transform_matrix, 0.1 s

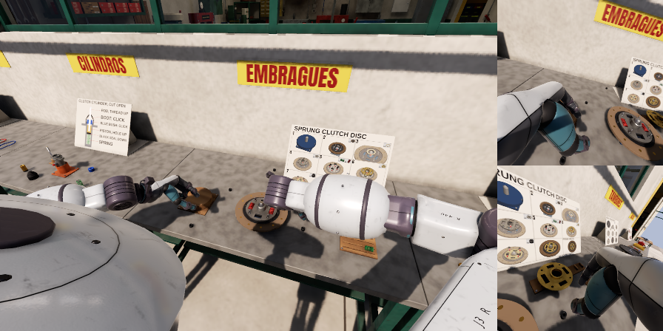R 716 -251 95, 26 -7 -96, 44 -88 18, 19, tips 21 31 154, 23 85 155, 8 54 93. L 668 181 120, 17 -69 -71, -97 -25 0, 26, tips 21 -26 153, 22 -91 155, 9 -55 93. Base. Camera 113 -175 704, 80 20 -57, 23 -97 -2
right matrix: 0.862 0.437 0.258 0.716 0.468 -0.881 -0.070 -0.251 0.197 0.181 -0.964 0.095; gripper: 0.019; thumb: 0.021 0.031 0.154; index: 0.023 0.085 0.155; middle: 0.008 0.054 0.093
left matrix: 0.177 -0.969 0.173 0.668 -0.683 -0.247 -0.688 0.181 0.709 0.004 -0.705 0.120; gripper: 0.026; thumb: 0.021 -0.026 0.153; index: 0.022 -0.091 0.155; middle: 0.009 -0.055 0.093
base: 0.000 0.000 0.000

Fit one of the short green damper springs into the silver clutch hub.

right matrix: 0.901 0.288 0.324 0.711 0.322 -0.945 -0.055 -0.289 0.291 0.154 -0.944 0.092; thumb: 0.022 0.031 0.154; middle: 0.008 0.054 0.092
left matrix: 0.177 -0.969 0.173 0.667 -0.683 -0.247 -0.687 0.181 0.708 0.004 -0.706 0.121; gripper: 0.027; index: 0.022 -0.090 0.155; middle: 0.008 -0.054 0.093
